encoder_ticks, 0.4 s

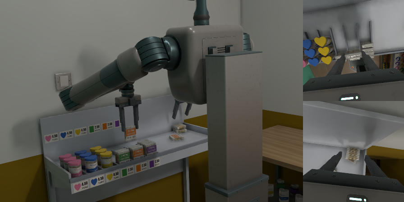R joints 80 56 -109 96 -126 49 59, 694 -405 114, 45 -4 -89, -2 -100 4, 94. L joints 62 28 -76 114 -112 100 81, 508 89 164, 0 0 -100, 0 -100 0, 66. Torso joints 921. Base. Camera -991 999 630, 80 -56 -19, -58 -81 -5
2959,2680,810,3138,610,2600,2723,94,2755,2369,1184,3345,769,3183,2967,66,921,0,0,2048

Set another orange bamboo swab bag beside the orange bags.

2924,2656,807,3101,596,2588,2727,94,2710,2373,1154,3330,706,3141,2954,63,921,0,0,2048
